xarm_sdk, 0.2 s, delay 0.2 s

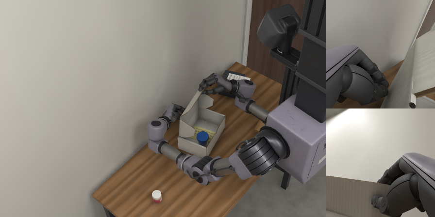R 553 -12 270, 40 89 -23, 30 12 95, 0, tips 17 38 123, 21 57 126, 5 49 124, -12 42 56, -28 40 51. L 587 60 138, -27 -77 -58, -89 43 -16, 0, tips 14 -42 124, 21 -52 126, 5 -50 125, -12 -41 60, -27 -39 55. Base. Camera -438 903 1702, 54 -38 -75, -64 -76 -8
right.set_servo_cartesian([552.7, -11.6, 270.4, 103.8, -12.6, 152.9])
right.set_gripper_position(0)
right.move_thumb(17.1, 38.3, 122.9)
right.move_index(21.3, 57.3, 126.2)
right.move_middle(5.0, 49.2, 123.8)
right.move_ring(-11.7, 42.4, 55.9)
right.move_little(-27.7, 39.9, 51.0)
left.set_servo_cartesian([587.2, 60.2, 138.0, -164.1, -53.2, -128.9])
left.set_gripper_position(0)
left.move_thumb(14.4, -42.0, 123.8)
left.move_index(20.8, -52.0, 125.6)
left.move_middle(5.0, -50.1, 124.5)
left.move_ring(-11.5, -41.1, 60.3)
left.move_little(-27.3, -38.6, 55.0)
base.move(0.0, 0.0, 0.0)

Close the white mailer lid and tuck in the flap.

right.set_servo_cartesian([541.3, -15.6, 225.4, 92.5, -2.3, 154.2])
right.move_thumb(14.6, 44.3, 121.4)
right.move_index(20.3, 46.2, 122.2)
right.move_middle(5.0, 43.3, 120.3)
right.move_ring(-11.6, 43.2, 55.6)
right.move_little(-27.3, 39.5, 51.3)
left.set_servo_cartesian([587.0, 59.9, 137.8, -164.2, -53.2, -128.8])
left.move_thumb(15.6, -45.6, 122.7)
left.move_index(20.8, -48.8, 124.7)
left.move_middle(5.0, -48.7, 124.3)
left.move_ring(-11.4, -41.1, 60.4)
left.move_little(-27.3, -38.6, 55.1)
base.move(0.0, -0.1, 0.0)
